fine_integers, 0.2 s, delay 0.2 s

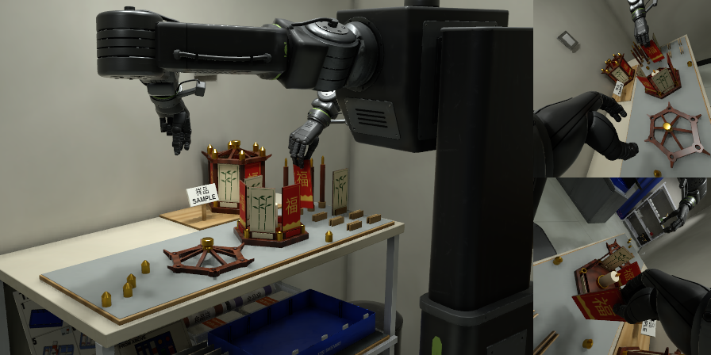R 559 -146 180, 19 7 -98, -25 97 2, 0, tips 14 36 103, 18 49 104, 4 47 102, -8 34 55, -18 33 50. L 450 275 285, 0 0 -100, -76 65 0, 43, tips 12 -11 104, 20 -67 105, 6 -67 105, -8 -34 55, -18 -33 50. Base. Camera -704 883 507, 79 -57 -22, -58 -81 0
55912,-14588,18049,-3654,29222,650,0,1404,3648,10303,1766,4916,10406,430,4737,10204,-830,3379,5526,-1823,3283,4998,44977,27476,28455,13070,-28564,78,4340,1217,-1134,10415,1966,-6729,10528,554,-6740,10479,-818,-3376,5539,-1809,-3263,5011,0,0,0

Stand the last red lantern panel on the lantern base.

56274,-12757,18204,-7138,26713,1497,0,1444,4819,9780,1734,4355,10208,427,4308,10014,-834,3405,5606,-1801,3213,4975,44975,27451,28462,13070,-28567,75,4318,1262,-1169,10410,1965,-6738,10528,557,-6743,10475,-819,-3376,5547,-1792,-3264,5018,6,2,2
